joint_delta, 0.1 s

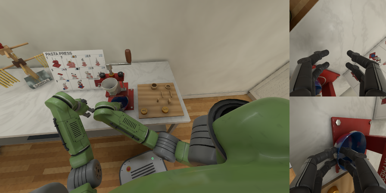R joints -46 -27 81 61 14 -123 97, 465 33 46, 50 -15 -85, 82 -25 52, 0, tips 18 -9 146, 18 7 146, -18 7 147, -18 -9 146. L joints 4 -26 71 84 134 129 -18, 522 225 79, 45 2 -89, 75 53 39, 45, tips 19 31 147, 18 -30 147, -18 -31 147, -18 30 147. Torso joints 595. Base. Camera 102 -24 633, 56 -20 -81, -34 -94 0

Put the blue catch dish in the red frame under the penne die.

R500502494500495510497500t500506497i500488494m500488494r500513494 L500500500500500500500501t500501500i500500500m500500500r500500500 B500500500
